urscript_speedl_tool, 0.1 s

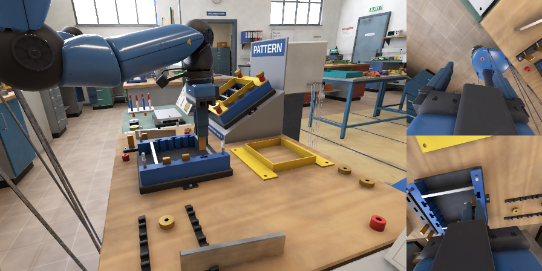R -12 180 541, 0 100 1, 30 1 -95, 9. L -464 137 855, 0 100 0, 80 0 -60, 94. Base. Camera 313, -1 34 94, 100 4 0

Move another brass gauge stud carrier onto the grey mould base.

speedl(in_tool([0.000, 0.029, 0.031, 0.00, 0.00, 0.00]), a=5) # right
rq_move(255) # right
speedl(in_tool([0.000, 0.000, 0.000, 0.00, 0.00, 0.00]), a=5) # left
rq_move(0) # left
set_base([0.000, 0.000, 0.00])
